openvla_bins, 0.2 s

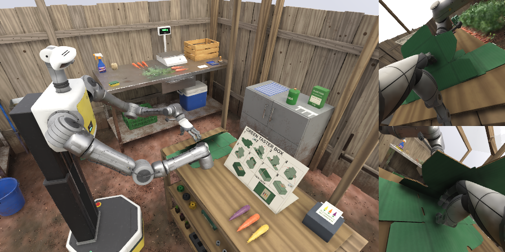R 69 171 1378, -2 38 92, -2 -92 38, 22, tips 16 35 132, 25 73 135, 6 72 135, -11 75 131. L -5 96 1445, 16 90 41, -67 -21 71, 104, tips 6 39 114, 25 -140 113, 6 -143 112, -11 -143 108. Base. Camera 1822, 0 -82 -57

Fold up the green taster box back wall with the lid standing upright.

128 128 128 128 128 128 11 132 163 121 127 116 124 128 122 125 128 128 128 128 128 128 128 128 128 255 128 128 128 128 128 128 128 128 128 128 128 128 128 128 128
